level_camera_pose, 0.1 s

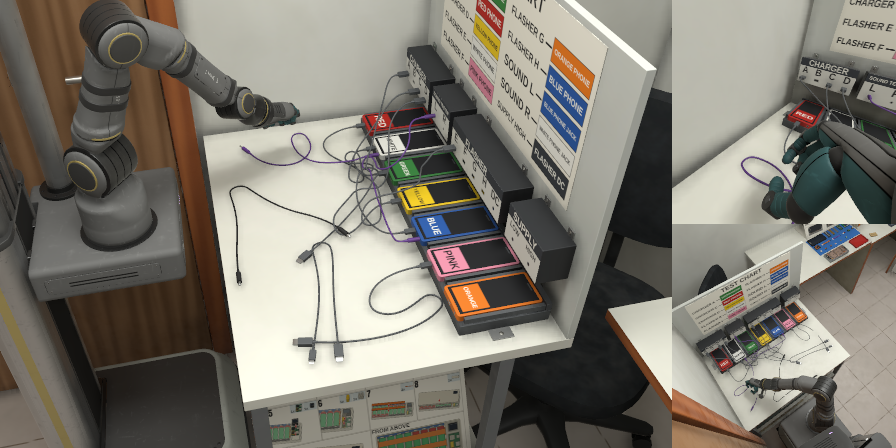R -141 867 1368, -14 83 54, 94 -5 32, 10, tips 14 23 91, 15 55 91, 5 36 62. Base. Camera 1760, -1 65 76, 100 1 0
R465717592486583554594495532010t500500500i500500500m500500500 B500500500

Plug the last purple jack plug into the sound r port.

R454721592474588540583498556010t500499500m500500501
